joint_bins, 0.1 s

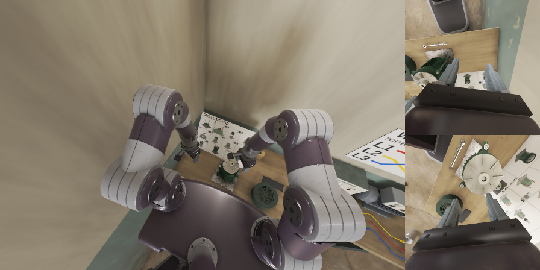R joints -22 22 38 104 1 15 72, 359 -63 261, 0 1 -100, 78 63 1, 60. L joints 4 -12 63 112 -2 18 -26, 285 209 295, -1 1 -100, 40 92 0, 60. Torso joints 935. Base. Camera 8 29 980, 52 21 -83, 38 -92 0

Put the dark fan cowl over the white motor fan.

141 128 131 131 126 122 80 163 105 131 128 126 128 127 138 164 128 128 128 128
